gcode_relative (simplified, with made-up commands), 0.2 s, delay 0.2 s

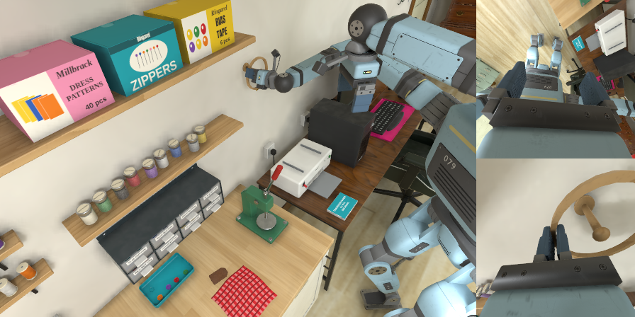R 730 -576 1465, 71 -70 0, -64 -65 -41, 8. L 508 -57 1620, 0 0 -100, 0 -100 0, 94. Camera 804 567 2010, 1 -74 -67, -99 6 -9

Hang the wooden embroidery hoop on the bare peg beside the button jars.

T1 G91 G1 X2.5 Y-2.5 Z-17.1 A0.0 B0.0 C0.0 S0.0
